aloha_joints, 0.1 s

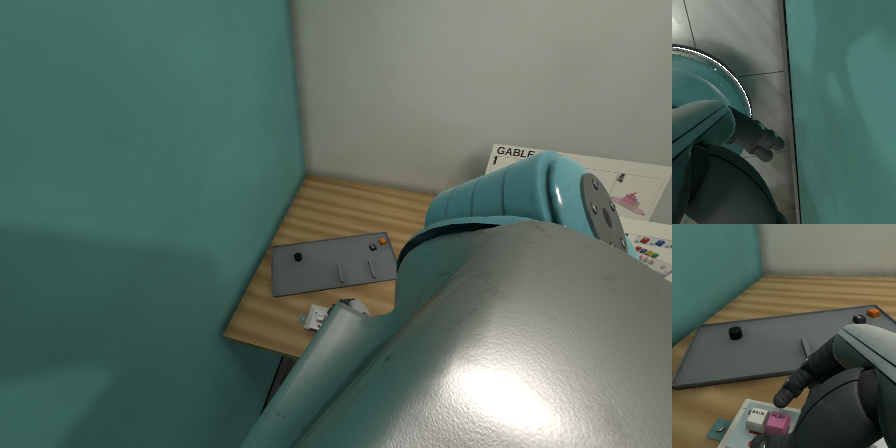R joints -47 12 -10 116 -66 -41 148, 236 -293 59, 68 19 -71, 27 -96 1, 16, tips 15 25 125, 16 69 125, 7 44 70. L joints -36 35 -19 98 45 -12 147, 220 240 -21, 80 -56 -24, 21 -11 97, 96, tips 15 12 123, 21 -106 124, 4 -106 125. Torso joints 421. Base. Head -58 48. Camera 77 -67 696, 36 -57 -74, -85 -53 0
[-0.629, 0.610, -0.334, 1.711, 0.788, -0.215, 2.558, 1.00, 0.015, 0.012, 0.123, 0.021, -0.106, 0.124, 0.004, -0.106, 0.125, -0.812, 0.208, -0.179, 2.027, -1.150, -0.724, 2.591, 0.17, 0.015, 0.025, 0.125, 0.016, 0.069, 0.125, 0.007, 0.044, 0.070, 0.421, 0.000, 0.000, 0.000, -1.012, 0.836]

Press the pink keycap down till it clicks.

[-0.628, 0.608, -0.333, 1.711, 0.786, -0.217, 2.558, 1.00, 0.015, 0.012, 0.123, 0.021, -0.106, 0.124, 0.004, -0.106, 0.125, -0.806, 0.212, -0.212, 2.001, -1.194, -0.745, 2.637, 0.17, 0.015, 0.025, 0.124, 0.016, 0.068, 0.125, 0.007, 0.044, 0.072, 0.421, 0.000, 0.000, 0.000, -1.009, 0.836]
